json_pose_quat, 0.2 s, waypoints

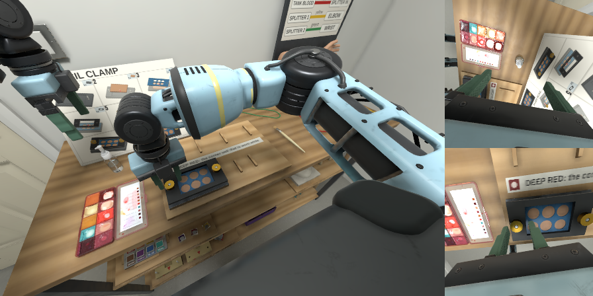R 457 11 73, 1 0 -100, 13 -99 0, 40. L 629 175 208, -1 1 -100, 100 4 -1, 110. Base. Head -24 46. Camera 194 -33 434, 63 -28 -72, -41 -91 0
{"right": {"position": [0.457, 0.011, 0.073], "rotation": [0.000, -0.998, -0.064, -0.005], "gripper": 0.040}, "left": {"position": [0.629, 0.175, 0.208], "rotation": [0.006, -0.693, -0.721, 0.000], "gripper": 0.110}, "base": [0.000, 0.000, 0.000], "head": [-0.421, 0.805]}

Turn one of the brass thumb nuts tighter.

{"right": {"position": [0.457, -0.008, 0.080], "rotation": [0.001, -0.985, -0.174, -0.005]}, "left": {"position": [0.628, 0.174, 0.208], "rotation": [0.005, -0.693, -0.720, 0.001]}, "head": [-0.419, 0.804]}
